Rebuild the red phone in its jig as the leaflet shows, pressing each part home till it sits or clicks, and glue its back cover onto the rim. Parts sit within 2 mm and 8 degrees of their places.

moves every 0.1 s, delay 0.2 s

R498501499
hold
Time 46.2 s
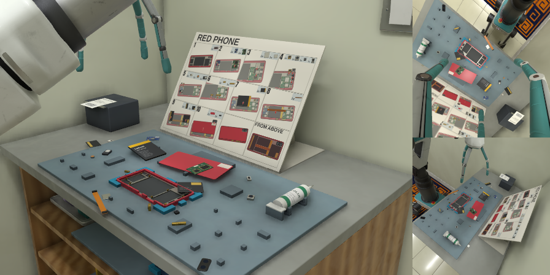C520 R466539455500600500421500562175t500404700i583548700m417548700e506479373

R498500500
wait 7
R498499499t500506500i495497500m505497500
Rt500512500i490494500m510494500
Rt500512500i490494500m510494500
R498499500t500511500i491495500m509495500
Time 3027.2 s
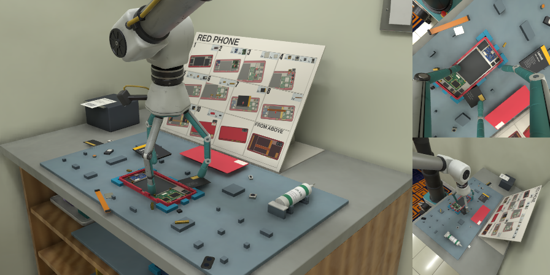C520 R483595449496599514543489590116t500436700i555531700m443531699e516478365

Rm506505501
Rm506505501
hold
hold
hold
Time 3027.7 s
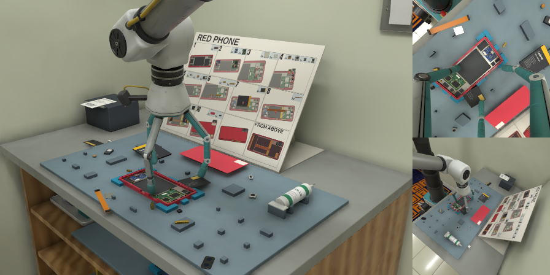C520 R483595449496599514543489590116t500436700i555531700m445533700e516478365

R499505499501500501500t500502500m504501501
R500499498501503501500
R500496497501504501500m503499501
R499496498501504501500m501498500
R498497498t500499500m499498500
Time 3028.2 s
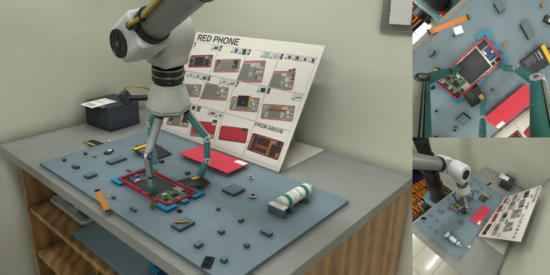C520 R484595448496599514544489589114t500437700i555531700m448536700e516478364

Rm497498499
Rm496498499
hold
R498501499
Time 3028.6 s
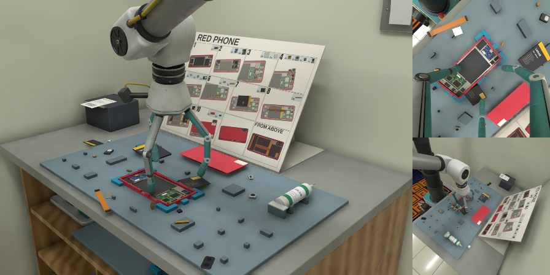C520 R484594448496599515547489588114t500436700i555531700m447533700e517478363

R498505499
R498510499500499500500
R497511500500496500500
R496508501500494500500
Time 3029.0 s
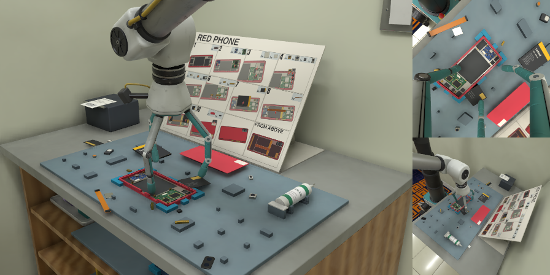C520 R484595448496599515547489588115t500436700i555531700m445532699e517478363

R496507501500494501500
Rm502502501
Rm504502501
Rm505503502
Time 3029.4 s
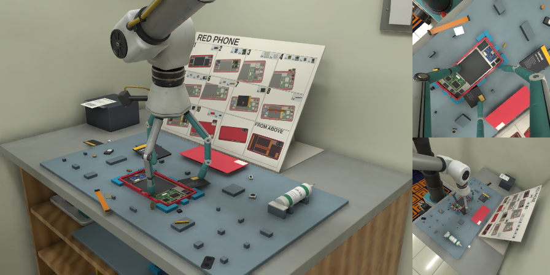C520 R483596449495599514542489590116t500436699i555531700m441530698e516478364

Rm505504502
Rm506504502
Rm506505502
Rm507505502
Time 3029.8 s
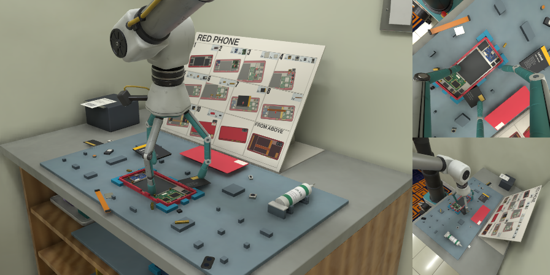C520 R483595448496599514542489590116t500436699i555531700m442530699e516478364

Rm507506502
Rm507506501
Rt500499501m507505501
hold
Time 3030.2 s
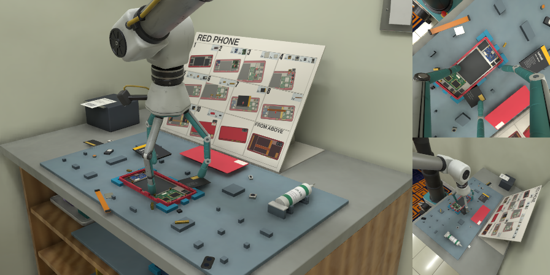C520 R483595448496599514542489590116t500436699i555531700m443531700e516478364

Rm506504501
hold
hold
Rm504501501
Rt500501500
